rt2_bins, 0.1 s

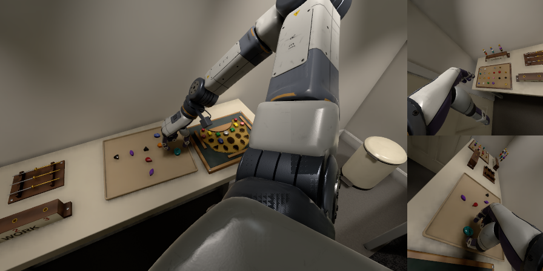R 409 -411 42, 0 0 -100, 71 71 0, 27, tips 15 18 124, 15 76 126, 6 43 74, -10 40 66, -21 39 60. L 569 262 377, 0 0 -100, -100 0 0, 96, tips 15 12 123, 21 -106 124, 4 -106 125, -13 -107 122, -28 -104 102. Head -59 46. Camera 92 -69 568, 36 -60 -72, -86 -51 0

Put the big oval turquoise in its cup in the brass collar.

0 128 128 122 128 128 130 211 128 137 128 128 119 128 128 128 128 128 128 128 128 128 128 128 128 128 128 128 128 0 128 128 128 128 128 128 128 128 128 128 128 128 128 128 128 128 128
